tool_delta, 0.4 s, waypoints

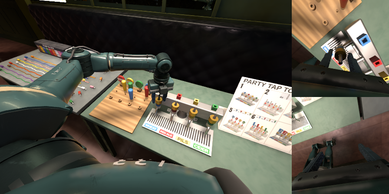R 460 203 -35, 0 100 0, 85 0 -52, 110. L 67 438 419, 0 100 0, 97 0 24, 47. Base. Head 32 45. Camera 587, 0 71 71, 100 0 0

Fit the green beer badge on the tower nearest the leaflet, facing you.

R500500500 L500500439500500495500 E500500
